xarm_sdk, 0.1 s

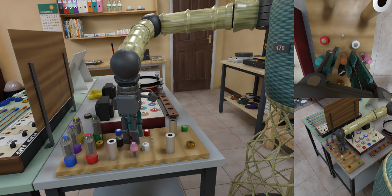R 671 6 54, -1 -1 -100, 29 96 -1, 33. Base. Camera 658 527 361, -7 -94 -33, -99 10 -6
arm.set_servo_cartesian([670.9, 5.6, 53.7, -179.5, -0.4, 162.9])
arm.set_gripper_position(253)
base.move(0.0, 0.0, 0.0)

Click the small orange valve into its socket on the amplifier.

arm.set_servo_cartesian([671.2, 6.0, 50.3, -179.6, -0.2, 163.0])
